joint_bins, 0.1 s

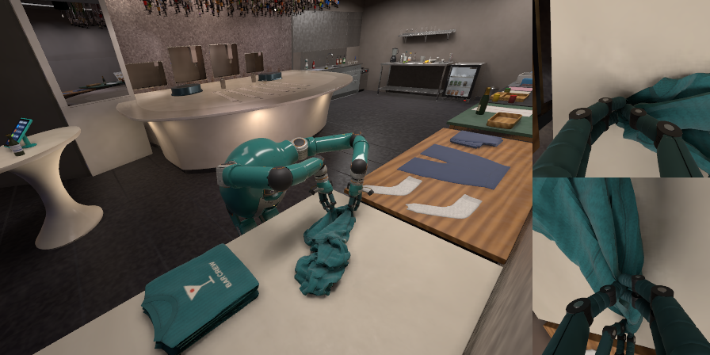R joints 133 25 -85 106 82 -84 -59, 422 112 76, 36 3 -93, -92 18 -35, 0, tips 0 -5 146, 12 4 147, -12 4 147. L joints 101 81 -69 117 -86 86 -21, 464 247 36, 0 1 -100, 15 -99 -1, 0, tips 0 9 145, 12 -2 146, -12 -6 147. Torso joints 362. Base. Camera 994 -688 788, -70 52 -48, 62 78 -6

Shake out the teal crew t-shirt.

128 127 130 128 131 128 139 0 128 128 128 128 128 128 128 128 128 128 128 128 128 128 128 128 0 128 128 128 128 128 128 128 128 128 128 128 128 128
